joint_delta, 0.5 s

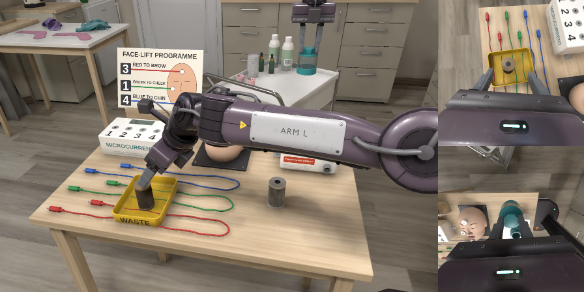R joints 110 9 -137 72 -53 31 -150, 588 -113 274, 0 0 -100, -82 -58 0, 31. L joints 16 25 0 68 -19 -49 -142, 635 434 118, 55 19 -81, 33 -94 0, 75. Torso joints 917. Base. Camera 126 734 551, 59 -59 -55, -72 -69 -4

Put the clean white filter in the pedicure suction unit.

R500499500499500501500469 L321477554751386441527500 B500500500
